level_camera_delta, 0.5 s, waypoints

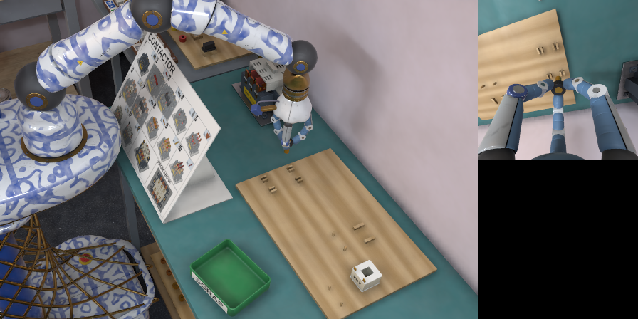R 166 1017 1027, 0 100 -1, 28 1 96, 19, tips 0 -17 146, 15 9 147, -16 9 146. Base. Camera 2006, 3 73 68, 100 -4 0

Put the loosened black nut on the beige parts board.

R498528370499616499485t500513494i484490491m515491492 B500500500
